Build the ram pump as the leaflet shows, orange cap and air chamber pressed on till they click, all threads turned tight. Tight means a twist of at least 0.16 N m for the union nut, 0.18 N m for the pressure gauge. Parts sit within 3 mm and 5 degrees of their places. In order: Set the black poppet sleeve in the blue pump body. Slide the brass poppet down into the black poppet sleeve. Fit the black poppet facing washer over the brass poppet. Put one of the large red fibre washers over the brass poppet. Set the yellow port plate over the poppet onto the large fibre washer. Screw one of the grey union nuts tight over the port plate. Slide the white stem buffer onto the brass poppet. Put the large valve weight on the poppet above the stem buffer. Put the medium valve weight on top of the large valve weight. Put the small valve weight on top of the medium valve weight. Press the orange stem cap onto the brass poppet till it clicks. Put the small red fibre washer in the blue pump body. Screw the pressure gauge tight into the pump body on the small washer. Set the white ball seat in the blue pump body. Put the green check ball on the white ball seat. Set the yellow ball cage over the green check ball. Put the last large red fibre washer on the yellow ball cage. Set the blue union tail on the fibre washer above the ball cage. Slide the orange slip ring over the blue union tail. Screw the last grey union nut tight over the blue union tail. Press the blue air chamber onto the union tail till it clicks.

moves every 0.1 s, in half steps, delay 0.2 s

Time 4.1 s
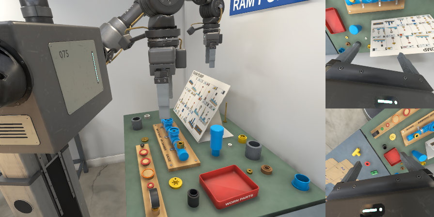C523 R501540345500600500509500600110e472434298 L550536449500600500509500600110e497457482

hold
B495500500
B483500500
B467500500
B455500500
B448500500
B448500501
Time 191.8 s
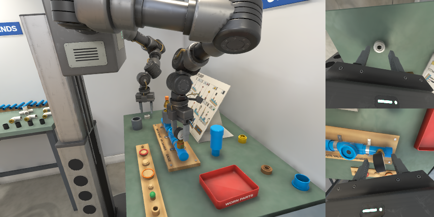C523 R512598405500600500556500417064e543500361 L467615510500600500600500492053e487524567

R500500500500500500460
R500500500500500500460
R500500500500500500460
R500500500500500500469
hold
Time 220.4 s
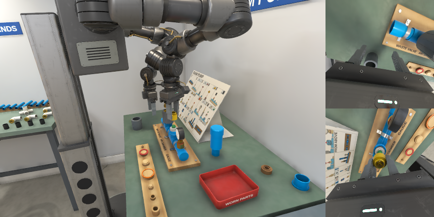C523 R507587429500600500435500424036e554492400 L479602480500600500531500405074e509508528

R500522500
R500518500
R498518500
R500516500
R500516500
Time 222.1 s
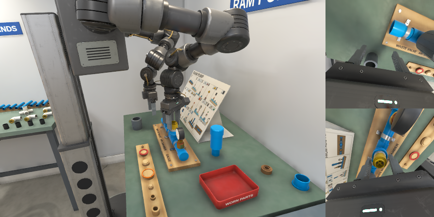C523 R507599429500600500435500424050e552503398 L479602480500600500531500405074e509508528

R500490498
R500474498
R498454498
R494434499e505434521
R481436493500498500509e500440528
R465458483
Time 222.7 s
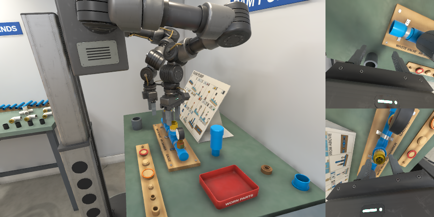C523 R506592428500600501435500424050e553499398 L479602480500600500531500405074e509508528

R445492474
R432524466e472534567
R425550461498498500500e460556581
R428562462e452578572
R428570466500496500500e448600555
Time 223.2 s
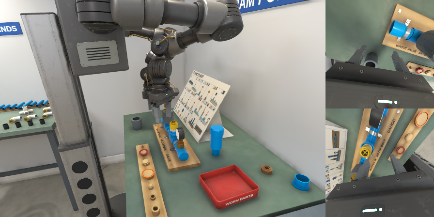C523 R494588423500600501436501423059e550494409 L479602480500600500531500405074e509508528

R434572468
R438572467
R447570470500498500500
R458562478
R474546488
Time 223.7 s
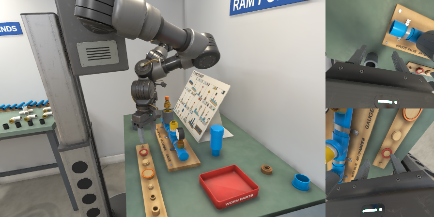C523 R477606414500600501437500422059e537518422 L479602480500600500531500405074e509508528

R487526494e492536475
R495510497
hold
hold
hold
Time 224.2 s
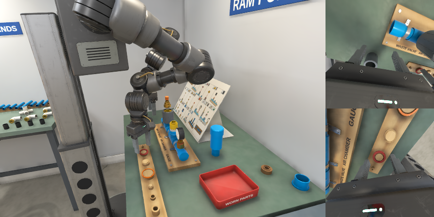C523 R472615412500600500438500421059e532532417 L479602480500600500531500405074e509508528

hold
R500512502
R501522504
R500526502
R502520500
R502512500
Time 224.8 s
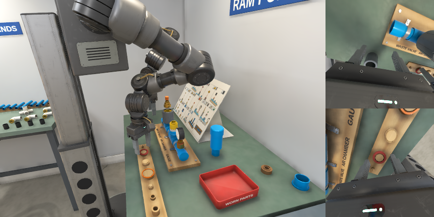C523 R472617412500600500438500421059e532533415 L479602480500600500531500405074e509508528

R500504500
hold
R498500500500500500479
R500500500
hold
